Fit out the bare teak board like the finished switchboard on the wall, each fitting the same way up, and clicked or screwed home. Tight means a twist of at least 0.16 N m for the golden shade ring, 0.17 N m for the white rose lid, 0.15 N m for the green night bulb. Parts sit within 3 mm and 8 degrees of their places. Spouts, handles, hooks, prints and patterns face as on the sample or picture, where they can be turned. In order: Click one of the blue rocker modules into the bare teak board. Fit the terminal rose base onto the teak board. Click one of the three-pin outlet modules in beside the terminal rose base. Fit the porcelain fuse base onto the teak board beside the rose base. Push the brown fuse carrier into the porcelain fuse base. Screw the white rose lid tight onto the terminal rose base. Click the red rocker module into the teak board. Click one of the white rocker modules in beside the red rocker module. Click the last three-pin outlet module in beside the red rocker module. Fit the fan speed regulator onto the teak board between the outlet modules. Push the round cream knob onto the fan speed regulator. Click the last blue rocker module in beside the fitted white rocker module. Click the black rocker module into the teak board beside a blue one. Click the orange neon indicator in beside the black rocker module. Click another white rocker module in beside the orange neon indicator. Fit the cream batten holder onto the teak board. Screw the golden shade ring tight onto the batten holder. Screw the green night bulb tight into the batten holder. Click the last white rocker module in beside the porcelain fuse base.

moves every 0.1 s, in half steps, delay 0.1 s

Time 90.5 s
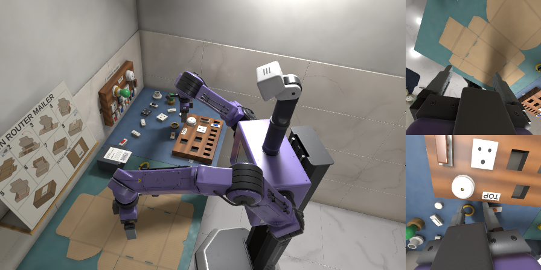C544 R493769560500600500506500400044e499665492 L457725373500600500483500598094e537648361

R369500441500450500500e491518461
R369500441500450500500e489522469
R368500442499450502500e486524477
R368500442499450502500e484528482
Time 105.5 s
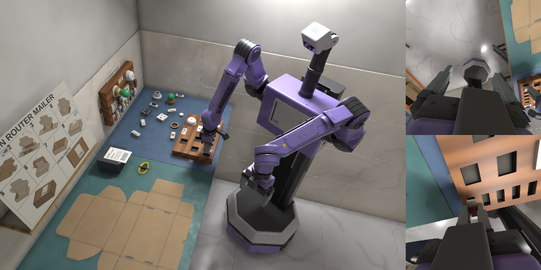C544 R526773506500600500529500596021e558645531 L564725406500600500431500572094e637648440

R500512500
R500512500
R500510500
R500506500
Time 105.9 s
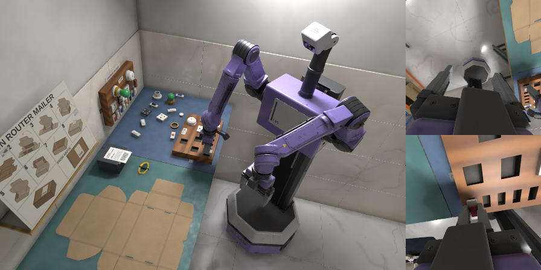C544 R526775506500600500524500597021e556645530 L564725406500600500431500572094e637648440

R500504500
hold
hold
hold
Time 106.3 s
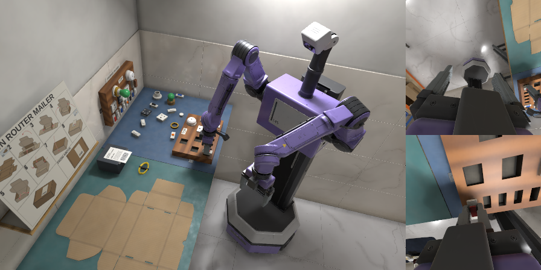C544 R526776506500600500524500597021e556646530 L564725406500600500431500572094e637648440

hold
R498500499
R496500498
R496502498
R496504498
R498506499
R500508500
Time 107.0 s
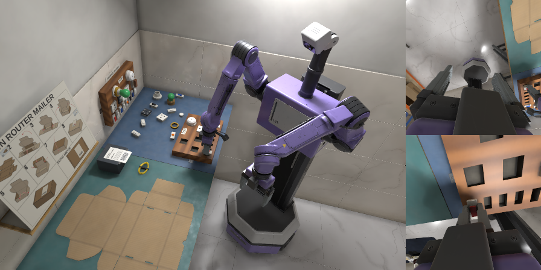C544 R525776506500600500524500597021e555646530 L564725406500600500431500572094e637648440

R500510500
hold
hold
hold
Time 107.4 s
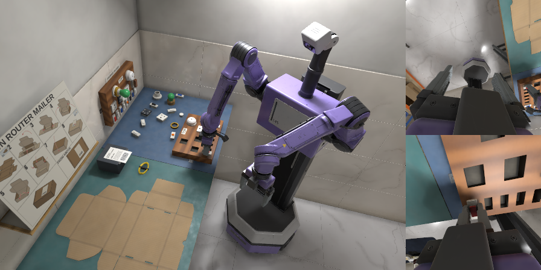C544 R525777505500600500524500597021e554647529 L564725406500600500431500572094e637648440

R500510500
R500518500
R500526500
R500530500
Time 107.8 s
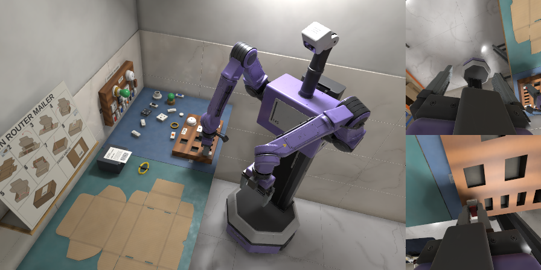C544 R525778505500600500524500597021e554647528 L564725406500600500431500572094e637648440

R500530500
R500534500
R500532500
R500526500
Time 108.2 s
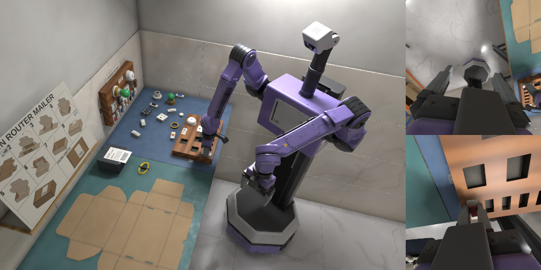C544 R525780505499600500524500597021e553649527 L564725406500600500431500572094e637648440

R499516502
R499508502
R499506502
hold
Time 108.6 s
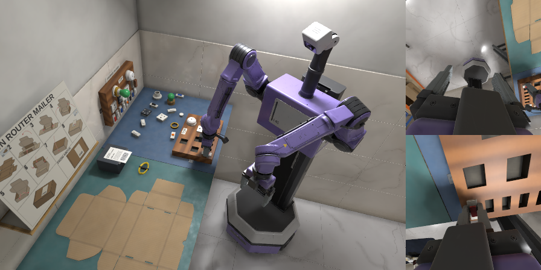C544 R525780505499600500524500597021e553649527 L564725406500600500431500572094e637648440

hold
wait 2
R500502500
R500500500
R500498500
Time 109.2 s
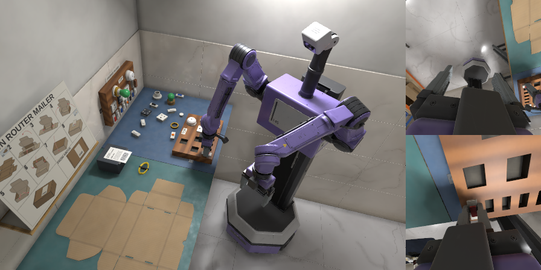C544 R525780505499600500524500597021e553649527 L564725406500600500431500572094e637648440

hold
hold
hold
R500498500501498498510
R500498500501498498508
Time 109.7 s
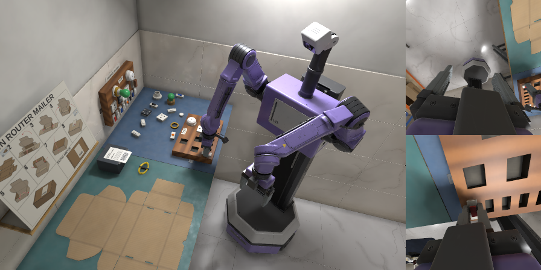C544 R525780505500600500524500597023e553649527 L564725406500600500431500572094e637648440

hold
R500500500500500500500
hold
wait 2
R499482502
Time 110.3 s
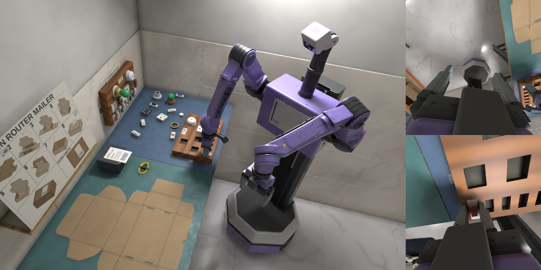C544 R525779505500600500523500597029e553649528 L564725406500600500431500572094e637648440

R493464506500502500500
R475464517500508500500
R453476534500516500515
R425490552500526500500
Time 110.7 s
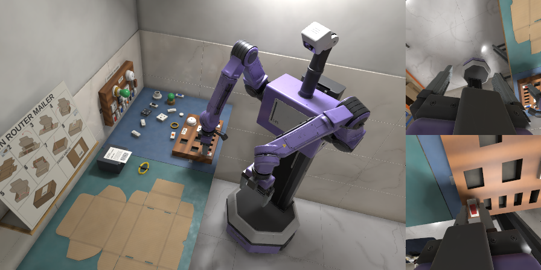C544 R523775507500600500526500597029e555646530 L564725406500600500431500572094e637648440

R403498567500532500500
R388500576500538500500
R384500580500538500500
R383500582502540501500
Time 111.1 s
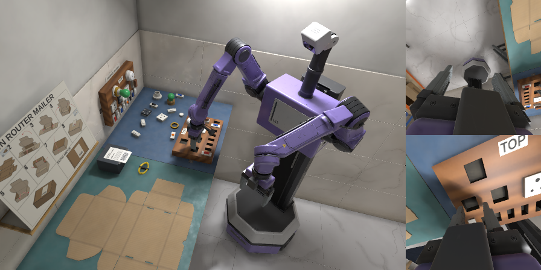C544 R508774517500600500542500591044e549647535 L564725406500600500431500572094e637648440

R382500581502540501500
R382500581502540501500
R382500581502538501500
R382500581499538502500e444542539
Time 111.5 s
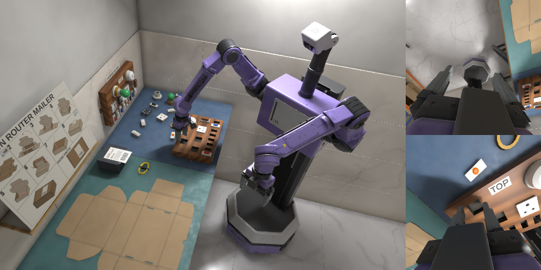C544 R489774530501600500561500579044e540652541 L564725406500600500431500572094e637648440

R382500581499538502500e443546541
R382500581499540502500e444552539
R383500582502540501500e444558534
R383500582502540501500e444566532
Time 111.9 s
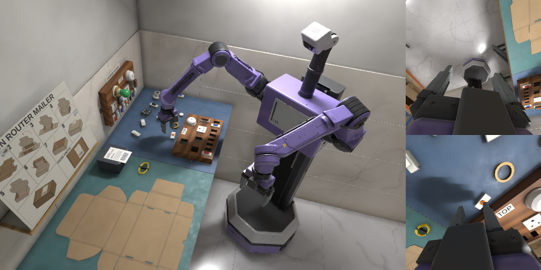C544 R470774543501600499577500564044e530659547 L564725406500600500431500572094e637648440

R382500581502538501500
R382500581501538503500
R382500580501538503500
R389500574499536502500
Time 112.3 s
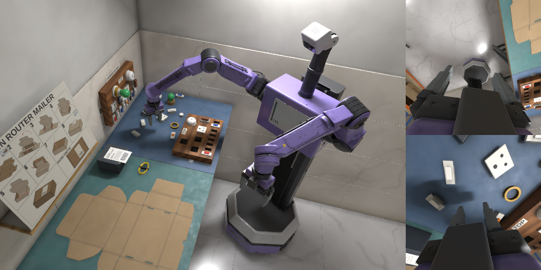C544 R451774556501600500589499546044e521671552 L564725406500600500431500572094e637648440

R400502565499534502500
R426508550499524502500
R453516534501516503500
R476526516
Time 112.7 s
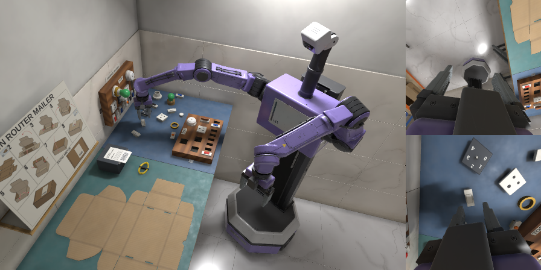C544 R436775566501600500595499530044e514688559 L563725406500600500431500572094e637648440

R489534504
R498534499
R498526499
R500516500
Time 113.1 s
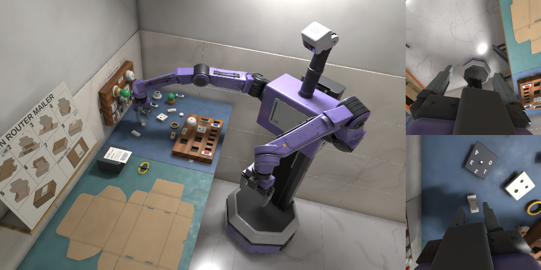C544 R434779567500600500596500528044e512696560 L564725406500600500431500572094e637648440

R500508500
hold
hold
hold
R501504498
